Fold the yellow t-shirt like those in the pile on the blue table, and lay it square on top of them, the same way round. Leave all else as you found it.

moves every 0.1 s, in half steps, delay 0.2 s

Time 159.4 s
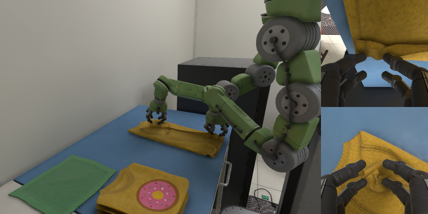C521 R490611491482589542598518504028t518478646i518522646m482522646r482478646e582564467 L569612461523586545411500546027t518522647i518478647m482478647r482522647e596585369

R508490504 L508492504
R508488506 L508492506
R508490504 L508496504
L506500502
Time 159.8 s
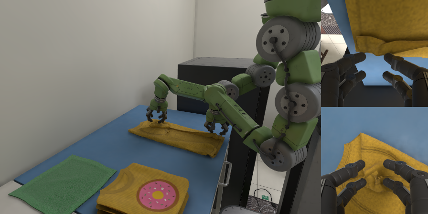C521 R491609492482589541598518504029t518477646i518523646m482523646r482477646e582564467 L569611461523586545411500546029t518523647i518477647m482477647r482523647e596585370

hold
hold
hold
hold
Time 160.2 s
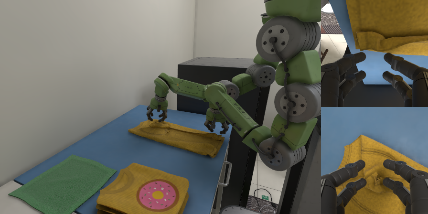C521 R491608493482589542598518504029t518477646i518523646m482523646r482477646e583563468 L569610462523586545411500546029t518523647i518477647m482477647r482523647e595585370

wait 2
R513500511498504500500t500501500i500499500m500499500r500501500 L509502509498498502500t500499500i500501500m500501500r500499500
R521500523496510498500t500503499i500495499m500495499r500505499 L515502517494498504500t500498500i500502500m500502500r500498500
R524502528494512496500t500502500i500499500m500498500r500502500 L515502521494500504500t500496499i500506498m500507498r500494498
R522504525494510494500t500504499i500494498m500494498r500506498 L513504519494500504500t500498500i500502500m500503500r500498500
R521506521494510494500t500510497i500486495m500486495r500514495 L513504515494500502500t500497499i500504499m500504499r500496499
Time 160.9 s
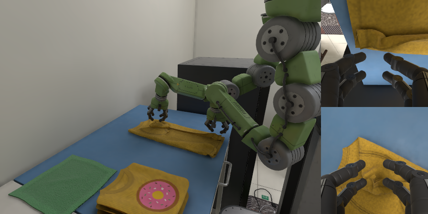C521 R492608495484590541599517501027t518478646i518521646m482521646r482479646e583563469 L570610463522587544411500545028t518522647i518478647m482478647r482522647e594585371

R519506517494512494500t500500501i500500501m500500501r500501500 L511504511494500502500t500493498i500509497m500509497r500491497
R519510515495514492500t500502500i500497500m500496500r500504500 L509510509496500504500t500499500i500501500m500501500r500499500
R517516511495516492500t500497502i500506503m500506503r500494503 L510516505496500504500t500497499i500504499m500505499r500496499
R513520509497518490500 L508520502494500504500t500502501i500496502m500496502r500504502
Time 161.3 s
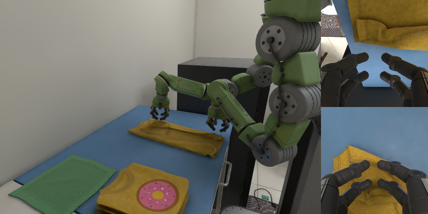C521 R496609500491592538599513492011t518485645i518513644m482512644r482488643e582562471 L572610467520589540411500545017t518517645i518484645m482484645r482516645e592585375

R512522505497518490500 L506522502t500502501
R506512494 L502516496496500502500
R503504482498504500500 L499508488
R498500472500500502500 L495502480500500500500
